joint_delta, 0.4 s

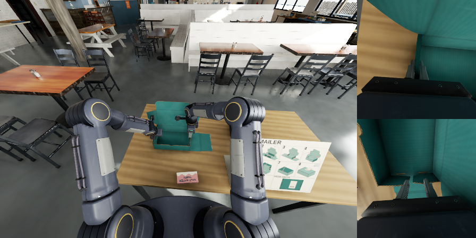R joints -14 55 0 79 -26 52 -57, 557 -78 81, 5 -1 -100, 100 -3 5, 39. L joints 0 50 4 100 -82 20 70, 573 162 37, 44 -3 -90, -6 -100 0, 8. Torso joints 509. Base. Head 0 46. Camera 50 1 744, 70 0 -72, 0 -100 0

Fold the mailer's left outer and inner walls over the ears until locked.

R508516502491503502493502 L496508495493496501513496 T499 B500500500 E500500
